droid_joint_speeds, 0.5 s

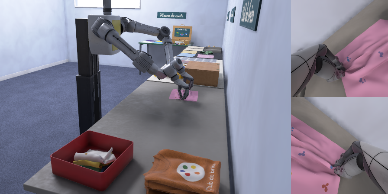R joints 55 33 -87 93 20 -71 100, 656 -79 17, 1 0 -100, 99 -15 1, 0, tips 17 43 134, 26 53 136, 6 55 135, -12 52 131. L joints 74 41 -118 90 18 -38 111, 689 144 18, 1 0 -100, -99 15 -1, 0, tips 17 -43 134, 26 -54 136, 6 -53 135, -11 -51 132. Torso joints 782. Base. Camera 658 -1760 586, -16 93 -33, 98 18 3

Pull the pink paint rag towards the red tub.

[0.04, 0.03, 0.00, 0.07, 0.04, -0.04, 0.01, 1.00, 0.000, 0.000, 0.000, 0.000, 0.000, 0.000, 0.000, 0.000, 0.000, 0.000, 0.000, 0.000, 0.05, 0.04, 0.00, 0.08, 0.03, -0.03, -0.02, 1.00, 0.000, 0.000, 0.000, -0.001, 0.002, 0.000, 0.000, 0.000, 0.000, 0.000, 0.000, 0.000, 0.006, 0.000, 0.000, 0.000]
